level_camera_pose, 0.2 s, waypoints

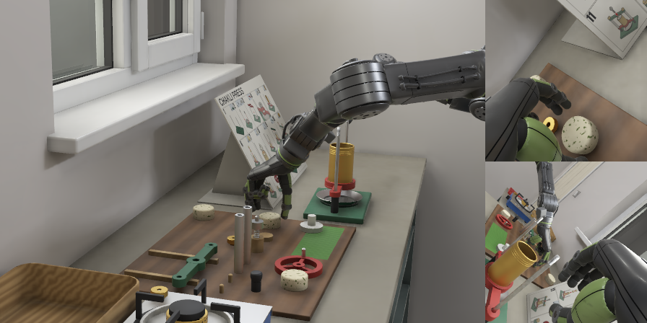R 276 382 1955, -44 81 -40, -36 -56 -74, 30, tips 15 25 124, 21 69 126, 4 69 125, -12 70 122, -28 72 109. L 71 537 1648, -1 100 0, 77 0 -64, 65, tips 16 -7 125, 23 -87 126, 6 -87 125, -10 -40 66, -21 -39 59. Base. Camera 588, 1 25 97, 100 -2 0
R569595739456581460464444426030t500500500i500500500m500500500r500500500l500500500 L518634662499600500577500436065t500500500i500500500m500500500r500500500l500500500 B500500500

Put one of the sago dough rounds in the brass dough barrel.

R569595739456581460464443426030 L518637662499600500577500436062t499498500i501501500m500501500r499500500
